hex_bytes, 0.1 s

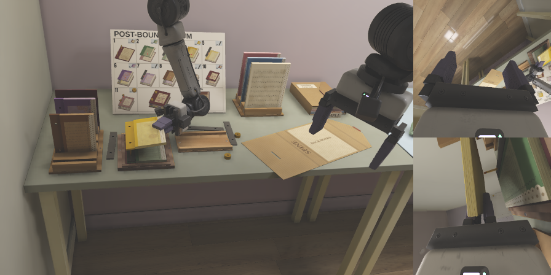R -90 612 970, -62 10 -78, 13 99 2, 9. L 251 304 488, -17 99 -2, -76 -12 64, 94. Base. Camera 693, 5 54 84, 100 -9 0

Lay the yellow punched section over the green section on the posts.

80381B802800800800EE6800800800800800800000800800800
